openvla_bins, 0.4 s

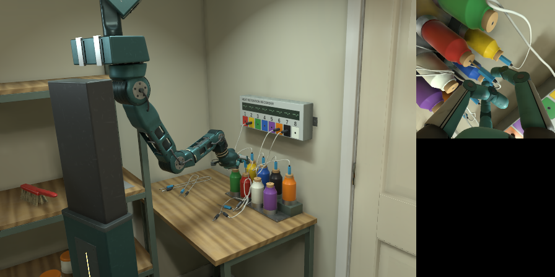R 173 123 1719, 70 27 66, 30 -95 7, 30, tips 0 29 106, 18 10 152, -18 10 153. Base. Camera 755, -5 -97 -25

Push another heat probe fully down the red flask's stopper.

130 114 127 128 128 128 51 128 128 128 128 128 128 128 128 128 128 128 128
